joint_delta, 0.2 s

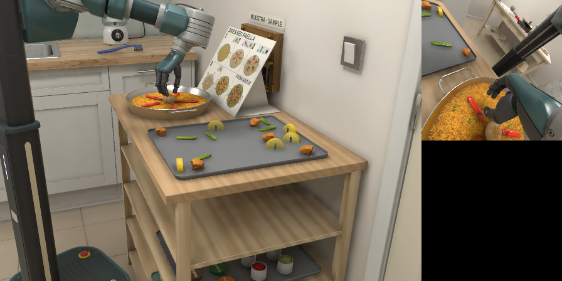R joints 69 41 -87 96 103 -101 -123, 405 -137 87, 1 0 -100, -100 1 -1, 26, tips 15 26 124, 24 67 125, 7 67 126, -10 40 66, -21 39 60. Torso joints 803. Base. Camera -540 -1327 519, 64 66 -38, 72 -69 1

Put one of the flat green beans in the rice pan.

R485587511522499502477499t500500500i500500500m500500500r500500500l500500499 B500500500
